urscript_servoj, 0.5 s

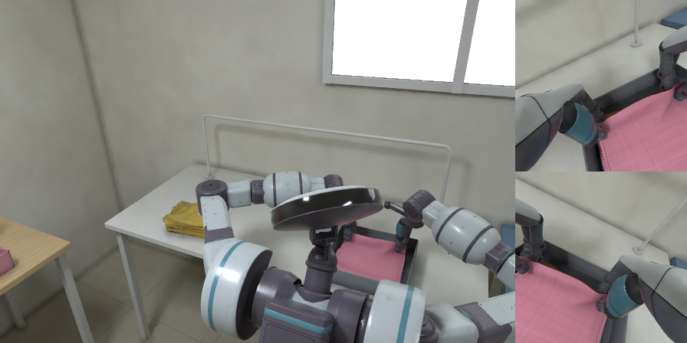R joints 112 46 -73 109 65 -82 65, 752 -116 868, -21 16 -96, 98 -2 -21, 0, tips 20 50 152, 30 66 155, 6 66 153. L joints 124 43 -88 108 70 -74 71, 754 71 867, -22 -16 -96, -98 0 22, 0, tips 22 -49 153, 30 -67 155, 5 -61 154. Torso joints 298. Base. Camera -560 -225 1816, 79 42 -44, 45 -89 -4
servoj([1.9482, 0.8105, -1.2662, 1.9107, 1.1388, -1.4252, 1.1429]) # right
rq_move(255) # right
set_thumb([0.020, 0.050, 0.152]) # right
set_index([0.030, 0.066, 0.155]) # right
set_middle([0.006, 0.066, 0.153]) # right
servoj([2.1569, 0.7529, -1.5348, 1.8884, 1.2144, -1.2953, 1.2445]) # left
rq_move(255) # left
set_thumb([0.022, -0.049, 0.153]) # left
set_index([0.030, -0.067, 0.155]) # left
set_middle([0.005, -0.061, 0.154]) # left
set_torso([0.298])
set_base([0.000, 0.000, 0.0000])

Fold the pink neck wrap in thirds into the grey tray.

servoj([1.9457, 0.8121, -1.2671, 1.9138, 1.1288, -1.4210, 1.1447]) # right
set_thumb([0.022, 0.055, 0.151]) # right
set_index([0.030, 0.061, 0.153]) # right
set_middle([0.006, 0.068, 0.153]) # right
servoj([2.1561, 0.7527, -1.5358, 1.8879, 1.2103, -1.2931, 1.2401]) # left
set_thumb([0.022, -0.051, 0.152]) # left
set_index([0.030, -0.065, 0.154]) # left
set_middle([0.005, -0.062, 0.154]) # left
